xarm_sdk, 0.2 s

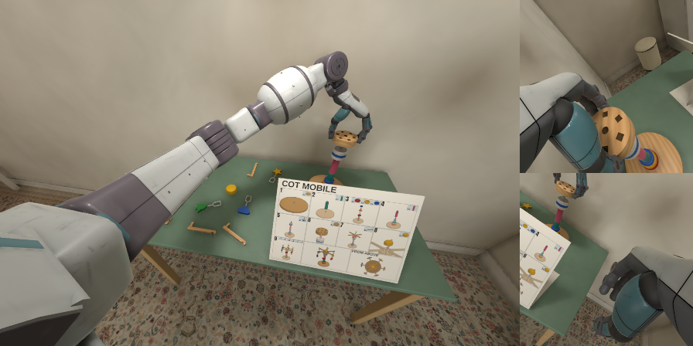R 617 -408 362, 0 0 -100, 92 39 0, 38, tips 21 29 153, 34 87 154, 9 87 154. L 902 53 302, 1 1 -100, -34 94 0, 80, tips 21 -8 153, 34 -109 155, 9 -108 154. Base. Head 30 42. Camera 218 42 647, 64 37 -67, 50 -87 0
right.set_servo_cartesian([617.2, -408.5, 362.0, 179.9, -0.2, 112.6])
right.set_gripper_position(272)
right.move_thumb(21.0, 28.6, 153.1)
right.move_index(33.7, 87.0, 154.4)
right.move_middle(8.8, 87.2, 154.2)
left.set_servo_cartesian([902.2, 53.2, 301.5, 179.9, 0.7, -159.9])
left.set_gripper_position(571)
left.move_thumb(20.9, -8.4, 153.1)
left.move_index(33.6, -109.4, 154.6)
left.move_middle(9.2, -108.0, 154.2)
base.move(0.0, 0.0, 0.0)
head.move(30.0, 42.1)

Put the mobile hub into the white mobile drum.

right.set_servo_cartesian([617.4, -408.4, 361.8, 179.9, -0.2, 112.6])
right.move_thumb(21.2, 28.6, 153.1)
right.move_middle(9.5, 87.1, 154.0)
left.set_servo_cartesian([902.2, 53.2, 295.5, 179.9, 0.7, -159.9])
left.set_gripper_position(466)
left.move_thumb(21.6, -28.4, 152.1)
left.move_index(32.6, -98.8, 154.7)
left.move_middle(9.2, -97.5, 153.2)
base.move(0.0, -0.1, 0.0)
